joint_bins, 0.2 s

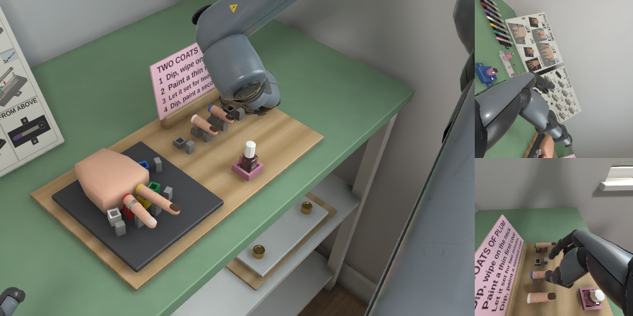R joints 92 79 -124 106 -120 74 12, 482 -431 87, 53 -18 -83, -53 -84 -15, 13, tips 16 26 123, 25 67 125, 6 44 75, -13 40 66. L joints -34 22 0 130 -88 22 -142, 441 169 267, 48 -86 15, -86 -43 28, 96, tips 17 13 122, 29 -106 123, 6 -107 125, -18 -107 121. Torso joints 684. Base. Camera 133 280 702, 31 -65 -69, -87 -49 8

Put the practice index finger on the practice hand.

119 146 131 113 132 107 92 34 128 128 128 128 128 128 128 128 128 128 128 128 128 128 129 128 128 128 129 255 128 128 128 128 128 128 128 128 128 128 128 128 127 128 128 128
